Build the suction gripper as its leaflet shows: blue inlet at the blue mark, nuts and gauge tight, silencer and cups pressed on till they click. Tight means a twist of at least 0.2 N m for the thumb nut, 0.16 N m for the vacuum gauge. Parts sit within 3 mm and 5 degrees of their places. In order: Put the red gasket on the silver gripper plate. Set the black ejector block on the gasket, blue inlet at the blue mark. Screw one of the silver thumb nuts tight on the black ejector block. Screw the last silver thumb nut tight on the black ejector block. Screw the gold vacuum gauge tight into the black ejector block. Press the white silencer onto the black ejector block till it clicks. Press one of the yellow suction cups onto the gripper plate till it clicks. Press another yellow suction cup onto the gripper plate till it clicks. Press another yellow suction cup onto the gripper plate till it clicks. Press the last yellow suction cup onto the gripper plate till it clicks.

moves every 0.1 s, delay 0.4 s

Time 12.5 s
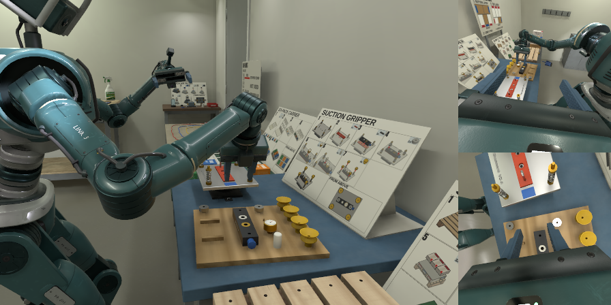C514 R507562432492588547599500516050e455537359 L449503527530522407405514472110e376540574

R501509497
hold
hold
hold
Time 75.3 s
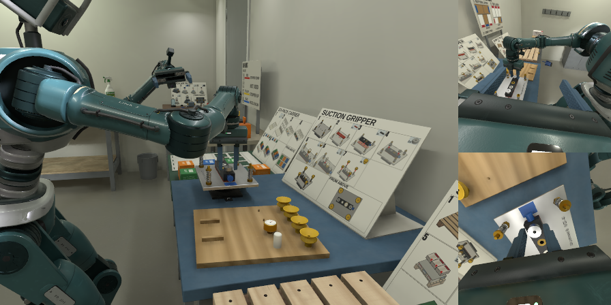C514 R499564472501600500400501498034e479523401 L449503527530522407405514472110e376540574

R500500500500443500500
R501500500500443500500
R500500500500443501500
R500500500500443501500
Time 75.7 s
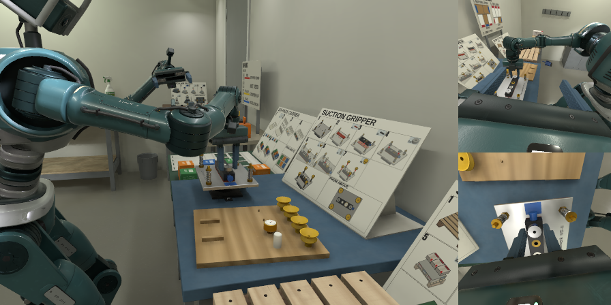C514 R499565472501600501416501446034e479522400 L449503527530522407405514472110e376540574

R500500500500443500500
R500500500501443500500
R500500500501442500500
R500500500500442500500
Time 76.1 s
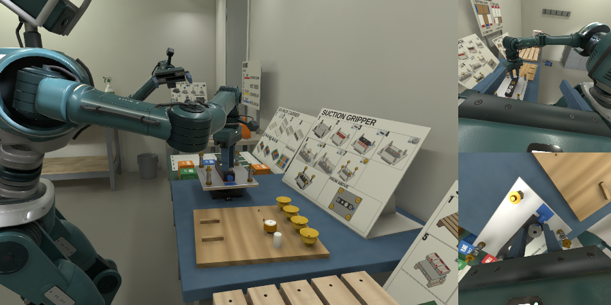C514 R499565472500600500484500401034e479520400 L449503527530522407405514472110e376540574

R500499500500442500500
R500499500500443501500
R500500499500443501500
R500501500500442500500
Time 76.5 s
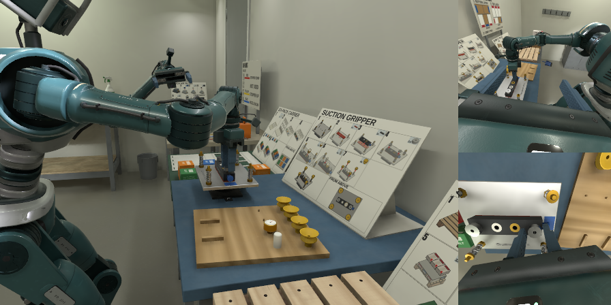C514 R499565472500600500563500423034e480518400 L449503527530522407405514472110e376540574

R500500500500442500500
R500500500500443500500
R500500500500443501500
R500500500500443501500
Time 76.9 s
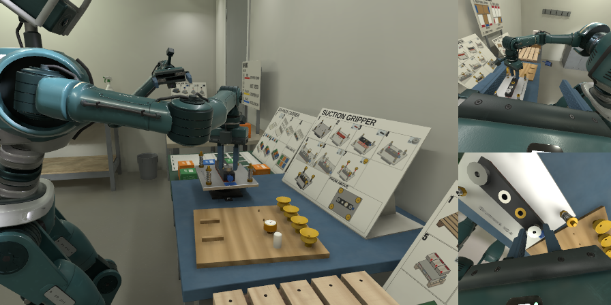C514 R499565472500600500600500497034e480517400 L449503527530522407405514472110e376540574

R500500501501443500500
R500500500501443500500
R500500500500443500500
R500500500500443500500
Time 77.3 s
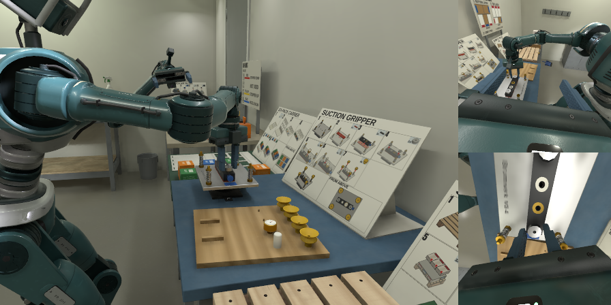C514 R499564472501600499561500580034e480515400 L449503527530522407405514472110e376540574

R500500500500443500500
R500500500500443500500
R500500500500447501486
R500500500499466501500
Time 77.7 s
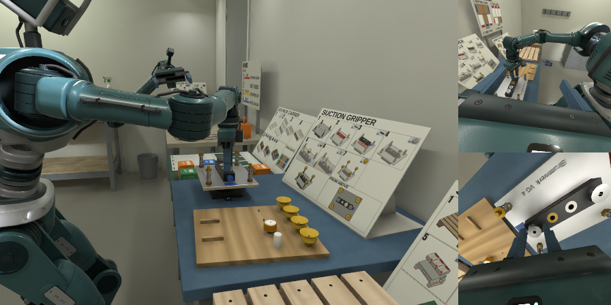C514 R499565472501600500481500598034e480514399 L449503527530522407405514472110e376540574

R500500500500487500500
R500500500
R500500500500504500500
R500500500500524500492
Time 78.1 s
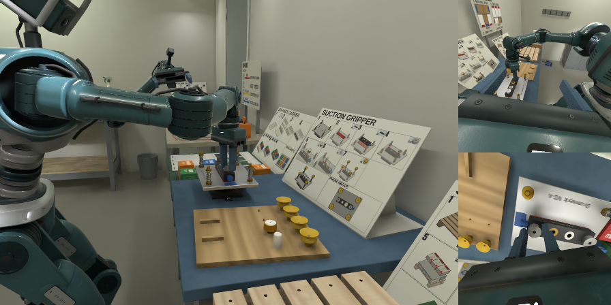C514 R499565472501600500429501570026e480513399 L449503527530522407405514472110e376540574

R500500500500545500500
R500500500500555499500
R500500500499557499500
R500500500499557500500
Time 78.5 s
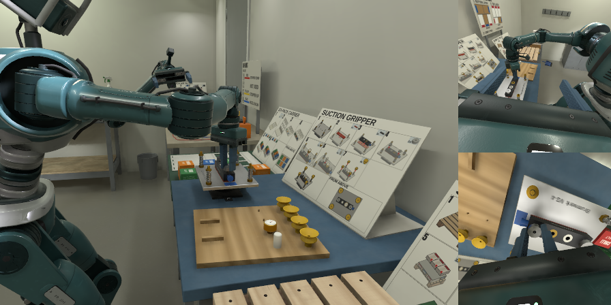C514 R499565472501600500438500579026e480514399 L449503527530522407405514472110e376540574

R500500500500558500500
R500500500500558500500e500500500
R500500500500558500500
R500500500500557500500
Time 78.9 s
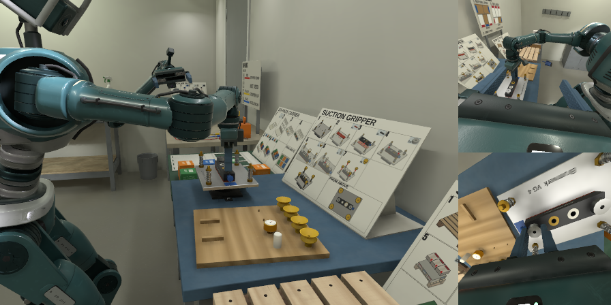C514 R499565472501600500526500597026e480515399 L449503527530522407405514472110e376540574

R500500501499557500500
R500500501499557500500
R500500501500557499500
R500500501500558499500
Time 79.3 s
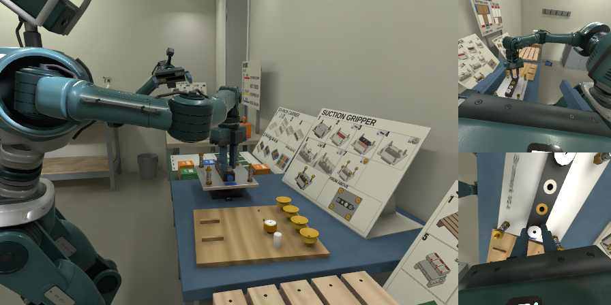C514 R499565472500600500584500554026e480516399 L449503527530522407405514472110e376540574

R500500501500558499500
R500500501500558499500
R500500501500557499500
R501500500500557499500
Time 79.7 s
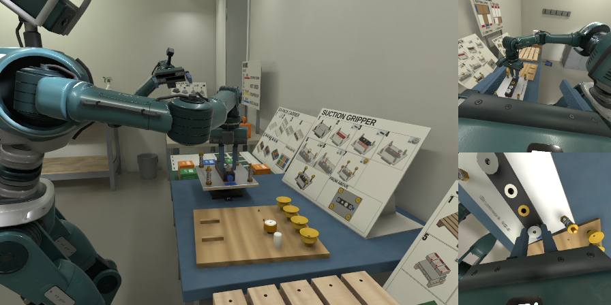C514 R499565472500600500596500473026e480517400 L449503527530522407405514472110e376540574

R501500500500557499500
R501500500500557499500
R501500500499557500500
R501500500499558500500
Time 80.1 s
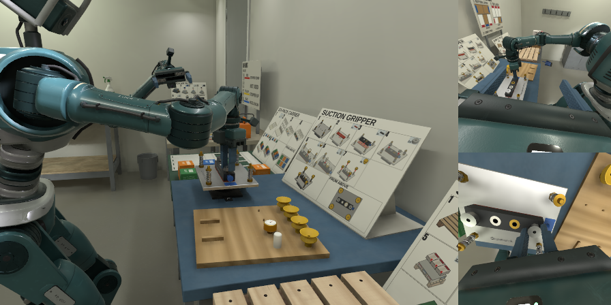C514 R499565472500600500543501410026e479519400 L449503527530522407405514472110e376540574

R501500500499558499500
R501500500499557499500
R501500500500557500500
R500500500500558500500
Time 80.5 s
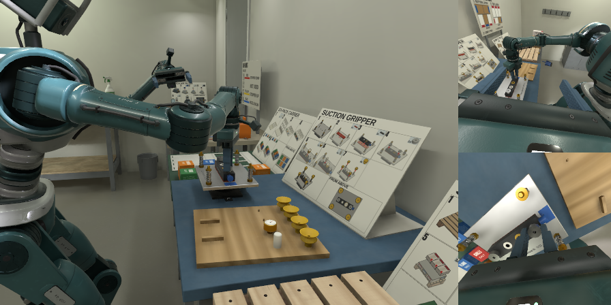C514 R499565472500600501461501408026e479521400 L449503527530522407405514472110e376540574

R500500500500554499500
R500500500500534500500
hold
R500500500500502500500
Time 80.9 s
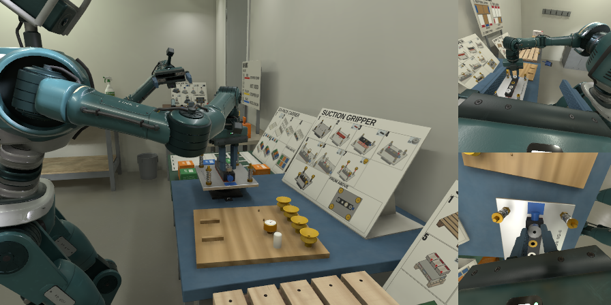C514 R499565472501600501405501468026e478524400 L449503527530522407405514472110e376540574

hold
hold
R500500500500500500515
R500500500500500500508
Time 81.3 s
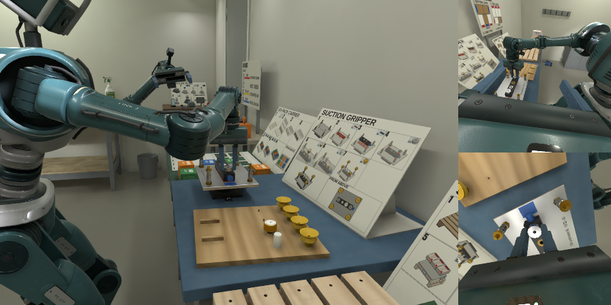C514 R499565472501600501400501498026e478524401 L449503527530522407405514472110e376540574

hold
hold
R500500500500496500500
R500500500500476500500
R500500500500455500500
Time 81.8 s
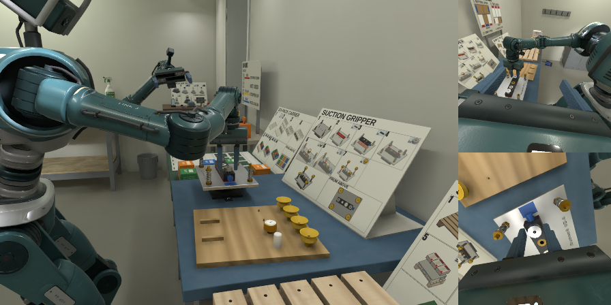C514 R499565472501600501400501498034e478524401 L449503527530522407405514472110e376540574

R500500500500445500500
R500500500500444500500
R500500500500442500500
R501499500500442500500
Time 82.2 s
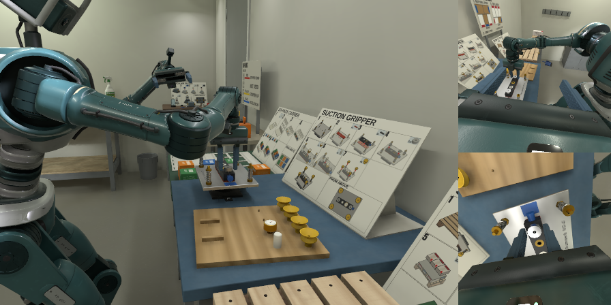C514 R499565472501600501406501465034e478523400 L449503527530522407405514472110e376540574

R501500499500442500500
R500500499500443501500
R499500500500443501500
R500500501500442500500
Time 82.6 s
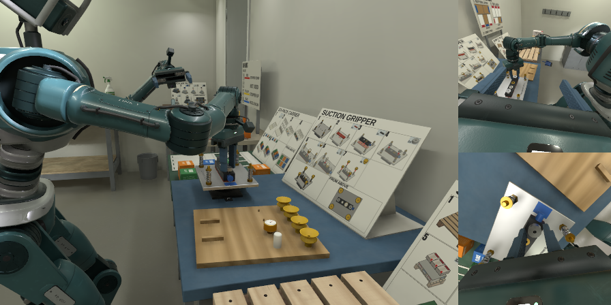C514 R499565472501600501464501407034e479521400 L449503527530522407405514472110e376540574

R500500501501442500500
R500500500501443500500
R500500499500443500500
R500499500500442500500
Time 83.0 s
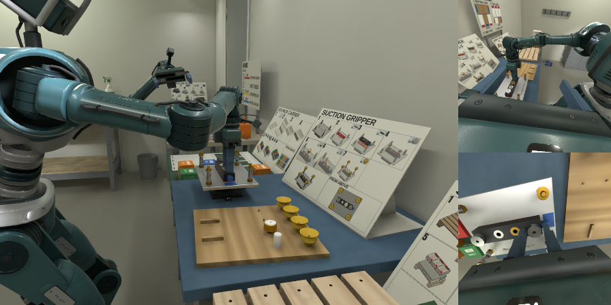C514 R499565472500600500546500411034e479519400 L449503527530522407405514472110e376540574

R500500500500443501500
R500500500500443501500
R500500500500443500500
R500500501500443500500
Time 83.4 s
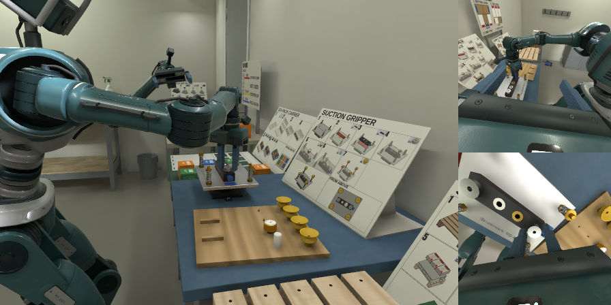C514 R499565472500600500597500476034e480518400 L449503527530522407405514472110e376540574

R500500500500442500500
R500500500500443501500
R500500499500443501500
R500500500500443500500
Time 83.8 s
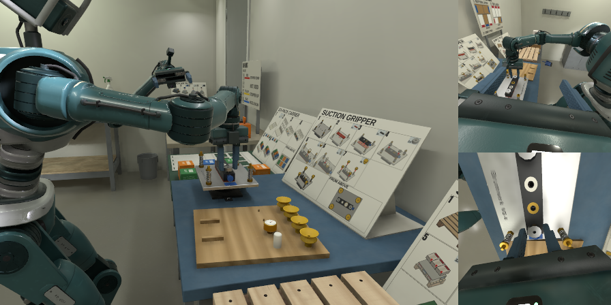C514 R499565472501600499583500556034e480516400 L449503527530522407405514472110e376540574

R500500500501442500500
R500500500500443500500
R501500500500442500500
R500500500500447501487
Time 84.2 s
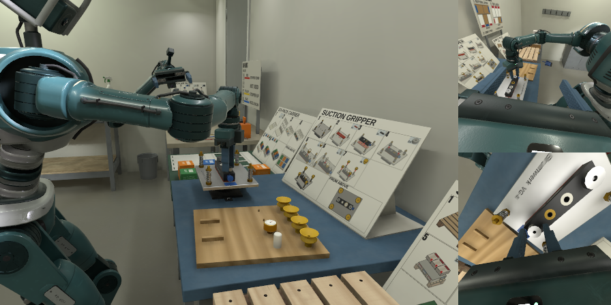C514 R499565472501600499513501599034e480515400 L449503527530522407405514472110e376540574

R500500500500467501500
R500500500500487500500
hold
R500500500500504500500
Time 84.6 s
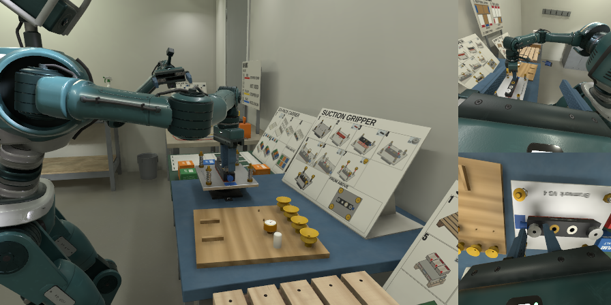C514 R499565472501600500436501577031e480514399 L449503527530522407405514472110e376540574

R500500500500524500492
R500500500500545500500
R500500500500555500500e500500500
R500500500499557500500
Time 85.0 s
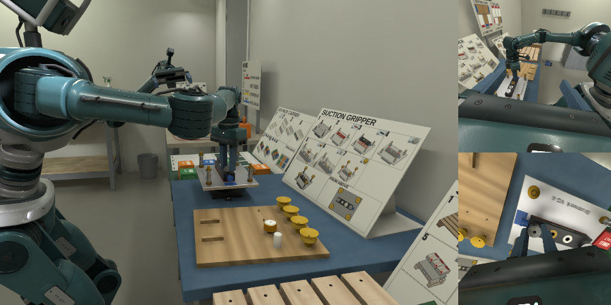C514 R499565472501600500429501570026e480514399 L449503527530522407405514472110e376540574

R500500500499558500500
R500500500499558499500
R500500500500557499500
R500500500500558499500
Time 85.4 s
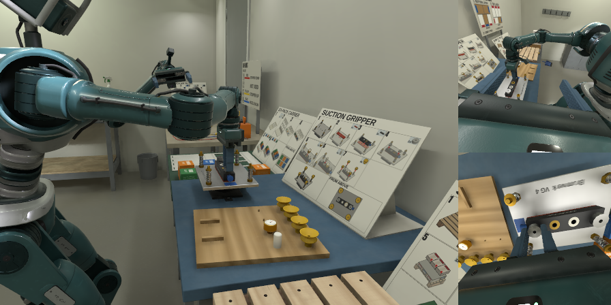C514 R499565472501600500494500600026e480514399 L449503527530522407405514472110e376540574

R500500500500557500500
R500500500500557500500
R500500500500558500500
R500500501500558500500
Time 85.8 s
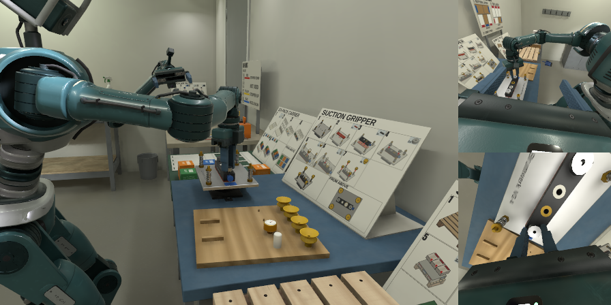C514 R499565472501600500571500570026e480515400 L449503527530522407405514472110e376540574

R500500501499557500500
R500500500499557500500
R500500500500557499500
R501500500500557499500
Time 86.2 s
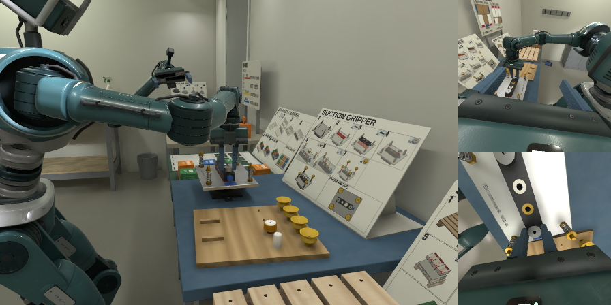C514 R499565472500600500600500493026e480517400 L449503527530522407405514472110e376540574

R501500500500557499500
R501500500500558499500
R501500500499557499500
R501500500499558500500e500501501
